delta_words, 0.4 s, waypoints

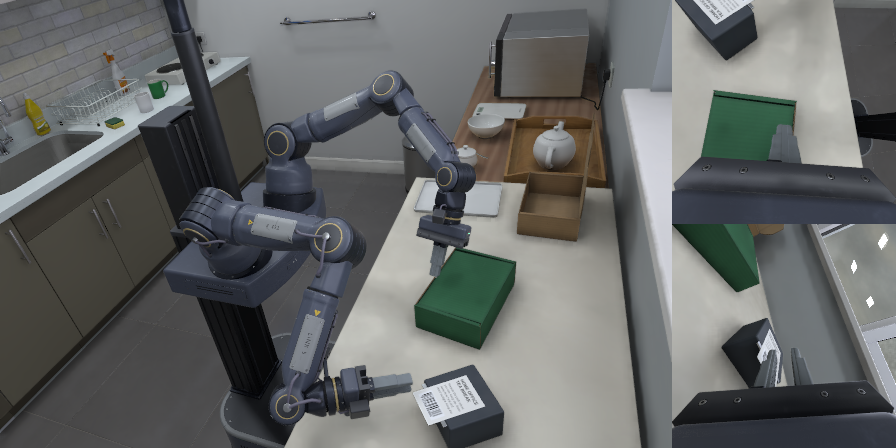R 20 782 608, 98 8 15, 12 -97 -23, 20. L 127 759 898, -29 90 -34, -84 -7 53, 0. Base. Camera 899, -8 55 83, 99 14 0

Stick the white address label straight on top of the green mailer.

R left 15 down 10 near 37 tipnear 13 ccw 7 tipright 2 L right 0 B500500500
